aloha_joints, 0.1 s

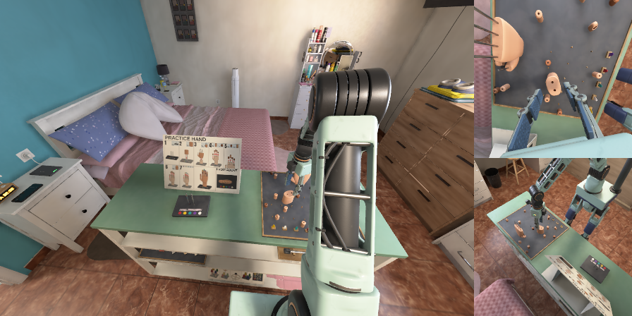R joints -1 36 -14 101 11 45 47, 526 -80 939, 0 0 -100, -91 -42 0, 54. Torso joints 397. Base. Camera 5 142 1543, 76 6 -65, 8 -100 0
[-0.025, 0.623, -0.240, 1.762, 0.196, 0.778, 0.824, 0.39, 0.397, 0.000, 0.000, 0.000]

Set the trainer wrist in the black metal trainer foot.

[-0.019, 0.645, -0.232, 1.766, 0.201, 0.753, 0.811, 0.39, 0.397, 0.000, 0.000, 0.000]
